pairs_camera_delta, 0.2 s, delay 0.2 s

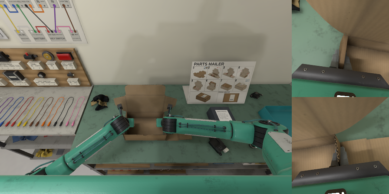R 115 156 811, -1 10 100, 100 -1 1, 2. L -121 155 795, 0 11 99, 100 -1 0, 9. Base. Head 0 50. Camera 739, 0 -64 -76

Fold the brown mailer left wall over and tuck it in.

R: position x=+0 y=+11 z=+10 rotation rx=+0.1 ry=-0.2 rz=-0.3 grip=-2 | L: position x=-7 y=+14 z=+19 rotation rx=+0.9 ry=-0.8 rz=-0.1 grip=-1 | base forward=+0 left=+0 turn_left=+0.0
